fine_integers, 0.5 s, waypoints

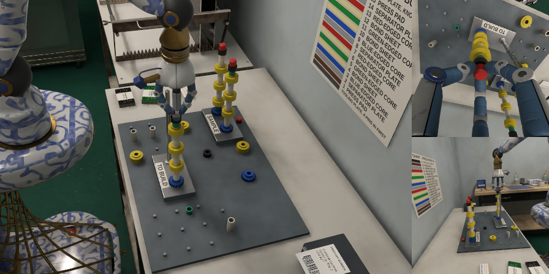R 440 -130 292, 0 0 -100, 12 99 0, 14, tips 0 -15 146, 13 8 146, -12 7 146. Base. Camera 313 -898 913, 19 72 -67, 97 -22 4
43971,-13042,29225,1912,31333,-46,1431,0,-1549,14618,1342,806,14631,-1239,721,14632,0,0,0

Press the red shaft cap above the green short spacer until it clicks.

44010,-13044,29570,1910,31325,-49,2142,0,-1866,14550,1730,988,14578,-1578,901,14579,-1,-4,0
